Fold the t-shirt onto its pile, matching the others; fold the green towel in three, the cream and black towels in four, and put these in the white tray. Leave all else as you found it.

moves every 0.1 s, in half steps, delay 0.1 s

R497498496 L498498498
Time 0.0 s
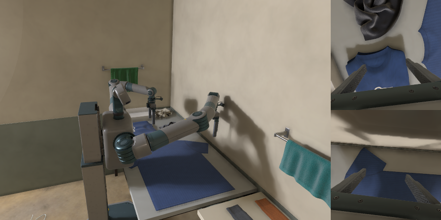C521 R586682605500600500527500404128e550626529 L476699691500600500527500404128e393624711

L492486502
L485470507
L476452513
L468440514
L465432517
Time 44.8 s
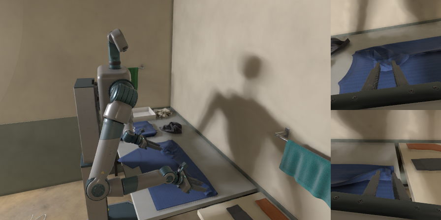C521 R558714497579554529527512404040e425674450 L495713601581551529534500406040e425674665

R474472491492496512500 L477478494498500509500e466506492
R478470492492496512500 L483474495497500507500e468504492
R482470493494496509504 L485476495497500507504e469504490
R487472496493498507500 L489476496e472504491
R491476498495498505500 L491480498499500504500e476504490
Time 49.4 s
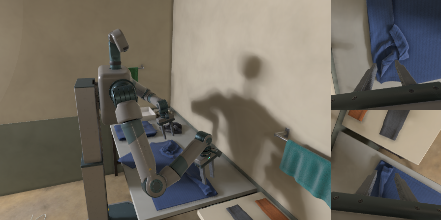C521 R564702497518598502422515439057e489671451 L513700620520598500410518460058e461636695

R502502498500524512503e538474485 L507504515503532514500
R500502498502522512500e534478487 L505506513503530514500
R500502498502520512500e529482494 L505506513503528514500
R500502498502520512500e526486497 L503506514502526512500
R500502498502518510500 L505504513502524512503
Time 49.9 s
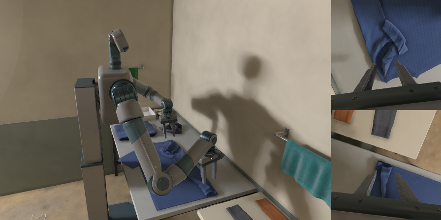C521 R565703497509600500413508452060e495667448 L514702623510600499402509481058e464631696

R500504498500518510500e522488498 L502504512502522512500
R498504498500516510500 L502506512502520510500
R500504498500516508500e522484496 L502506510502520510500
R500502498502514508500 L502506510502520508500
R498502498501510506500e513488495 L501502506501514506500
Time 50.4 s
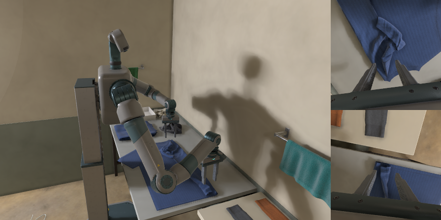C521 R565704496502600500407502463060e499665448 L515703625502600499400502496061e467629696

L499502504501508504500
hold
hold
hold
R498500502e506496497 L498502500
R499504504500500500497e509492492 L500506502500498500496
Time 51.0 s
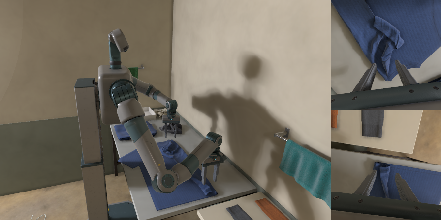C521 R565704496500600500406500466060e501663447 L516704626500600500400500501061e468628696

R500510508e509490492 L503514504500496500500
R500518510e509490492 L505522505500494500496
R501526514e510488490 L505532507500492500500
R499534516e512484488 L507544507500492498497
R499542515e511482484 L507552507502490498500
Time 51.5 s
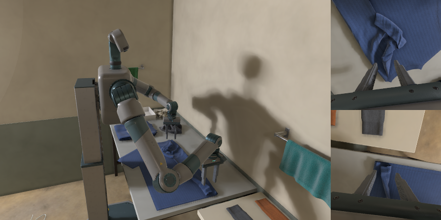C521 R565708498500600500406500466060e502661445 L516708627499600500400499497051e467629695

R498548513500502498494e511480482 L505558505502490498500
R499550506e510480480 L503558504
R498548502e511480482 L498556502500496500500
R498542500502500500500e506488489 L498548502
R498534500 L498540500
